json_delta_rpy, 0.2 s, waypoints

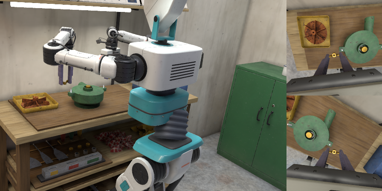R 523 -95 171, -1 0 -100, 24 -97 0, 42. L 543 190 170, -1 0 -100, 0 -100 0, 42. Base. Camera -802 1047 708, 63 -70 -34, -71 -70 12

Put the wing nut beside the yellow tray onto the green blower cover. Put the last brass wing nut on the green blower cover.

{"right": {"position": {"x": 6.6, "y": 21.5, "z": -1.0}, "rotation": {"roll": 0.3, "pitch": -0.4, "yaw": -14.5}, "grip": 0.26}, "left": {"position": {"x": 2.0, "y": -31.7, "z": -1.0}, "rotation": {"roll": 0.0, "pitch": 0.0, "yaw": -3.5}, "grip": 0.25}, "base": {"forward": -0.2, "left": 0.1, "turn_left": 0.0}}
